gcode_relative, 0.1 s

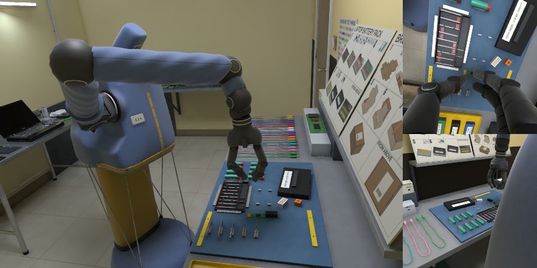R 794 -123 958, 6 5 -100, 84 54 8, 12, tips 0 -18 177, 15 17 178, -15 17 178. Base. Camera 1243 -868 1454, -61 71 -36, 78 62 -10

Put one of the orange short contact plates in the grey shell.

G91 G1 X9.6 Y-14.6 Z-5.2 A0.2 B0.0 C-1.3 S12.5
